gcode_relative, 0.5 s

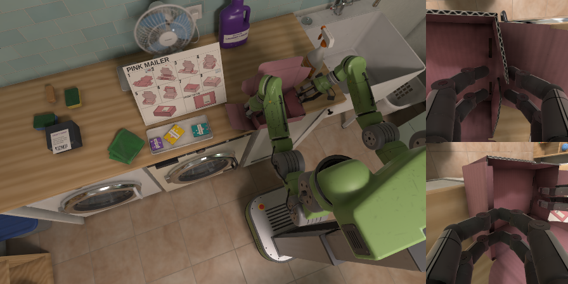R 514 -79 984, 6 64 -76, 7 76 65, 0, tips 18 -2 144, 18 6 147, -18 7 147, -18 -1 145. L 533 151 945, 10 6 -99, 9 99 7, 21, tips 18 19 147, 18 -18 147, -18 -19 146, -18 18 147. Base. Camera 64 549 2021, 34 -14 -93, -34 -94 2

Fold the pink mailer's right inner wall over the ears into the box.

T2 G91 G1 X-0.4 Y-3.0 Z-0.3 A0.0 B0.0 C0.0 S3.5
T2 M100 (thumb) 0.0 -7.2 0.2
T2 M100 (index) 0.0 7.2 0.1
T2 M100 (middle) 0.0 5.7 0.0
T2 M100 (ring) 0.0 -7.1 0.1
